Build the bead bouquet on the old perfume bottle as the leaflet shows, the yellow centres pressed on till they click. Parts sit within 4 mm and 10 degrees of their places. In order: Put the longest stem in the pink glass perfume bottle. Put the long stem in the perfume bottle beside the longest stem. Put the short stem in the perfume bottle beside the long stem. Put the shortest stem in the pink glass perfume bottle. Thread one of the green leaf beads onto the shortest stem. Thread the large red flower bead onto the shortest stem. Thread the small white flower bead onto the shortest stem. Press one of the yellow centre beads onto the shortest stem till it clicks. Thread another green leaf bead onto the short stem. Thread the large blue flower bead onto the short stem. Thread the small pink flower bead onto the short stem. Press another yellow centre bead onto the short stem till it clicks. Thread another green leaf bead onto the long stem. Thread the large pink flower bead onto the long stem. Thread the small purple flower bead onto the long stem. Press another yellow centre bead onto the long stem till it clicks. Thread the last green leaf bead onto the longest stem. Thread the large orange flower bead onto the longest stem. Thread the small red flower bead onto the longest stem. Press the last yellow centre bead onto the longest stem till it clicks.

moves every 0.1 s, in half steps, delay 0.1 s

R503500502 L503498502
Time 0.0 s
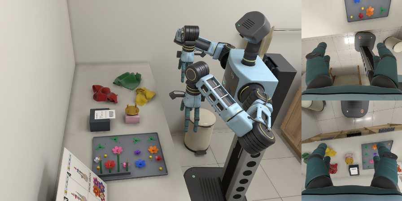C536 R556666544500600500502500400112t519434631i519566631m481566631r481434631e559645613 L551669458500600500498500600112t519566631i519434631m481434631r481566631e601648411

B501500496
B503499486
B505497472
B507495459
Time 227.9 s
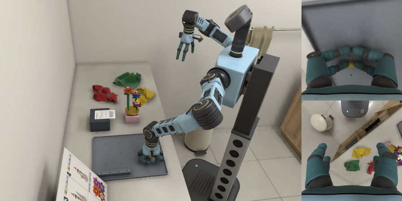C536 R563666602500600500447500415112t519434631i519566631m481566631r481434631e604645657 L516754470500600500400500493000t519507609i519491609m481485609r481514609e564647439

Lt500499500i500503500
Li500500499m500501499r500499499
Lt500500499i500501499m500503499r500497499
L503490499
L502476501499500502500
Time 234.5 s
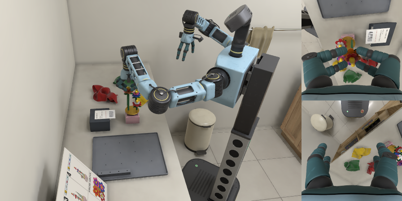C536 R563666602500600500447500415112t519434631i519566631m481566631r481434631e604645657 L484692538500600500400500494017t519516609i519484609m481483609r481517609e521661476

hold
hold
hold
hold
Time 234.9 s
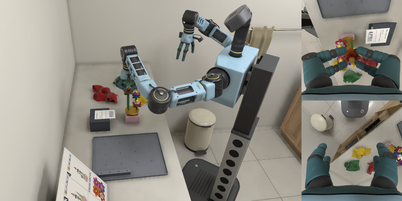C536 R563666602500600500447500415112t519434631i519566631m481566631r481434631e604645657 L484692538500600500400500494017t519516609i519483609m481483609r481517609e521661476

hold
L503484499
L502472497e497482501
L500470476e506478487
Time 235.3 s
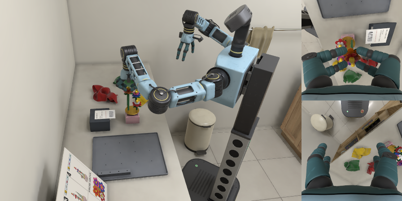C536 R563666602500600500447500415112t519434631i519566631m481566631r481434631e604645657 L484691538500600500400500494017t519516609i519483609m481483609r481517609e521660476

L496478449t500506500i500494500m500494500r500506500e515482467
L490484416t500516506i500484507m500484507r500516507
L487490392t500524517i500473521m500473521r500527521
L486494386t500534520i500466520m500467520r500533520
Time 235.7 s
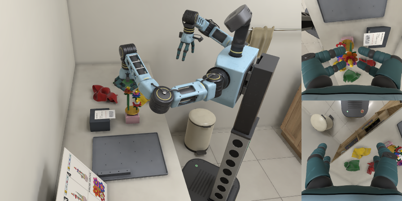C536 R563666602500600500447500415112t519434631i519566631m481566631r481434631e604645657 L482687528500600500400500494036t519527613i519474613m481474613r481526613e526657467

L488498397t500532515i500466514m500466514r500534514
L493498425t500521506i500477505
L497498452t500509501i500486501m500486501r500514501
L499498477t500504499
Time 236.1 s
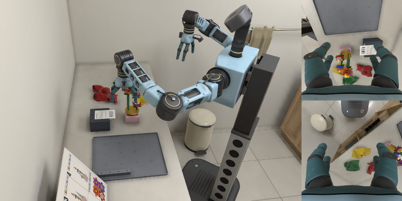C536 R563666601500600500447500415112t519434631i519566631m481566631r481434631e604645657 L480687510500600500400500494109t518563632i519438632m481438632r481562632e532657459

hold
hold
Lt500501500
hold
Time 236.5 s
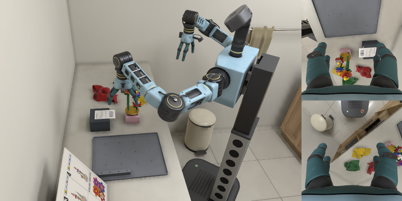C536 R563666602500600500447500415112t519434631i519566631m481566631r481434631e604645657 L479687508500600500400500494112t518566631i519433631m481434631r481566631e532657459

L504498501
hold
hold
hold
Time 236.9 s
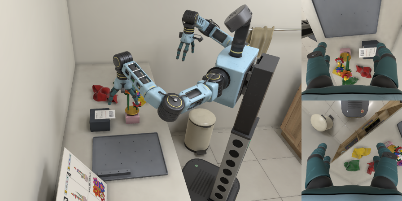C536 R563666602500600500447500415112t519434631i519566631m481566631r481434631e604645657 L479687508500600500400500494112t518566631i519433631m481434631r481566631e532657459

hold
hold
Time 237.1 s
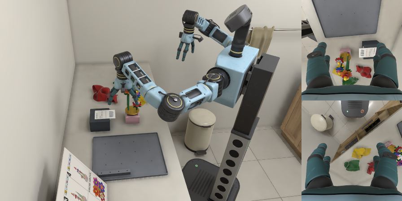C536 R563666602500600500447500415112t519434631i519566631m481566631r481434631e604645657 L479687508500600500400500494112t518566631i519433631m481434631r481566631e532657459

hold
hold
hold
hold
hold
hold
hold
hold
L504498501
hold
hold
hold
hold
L503498502
done
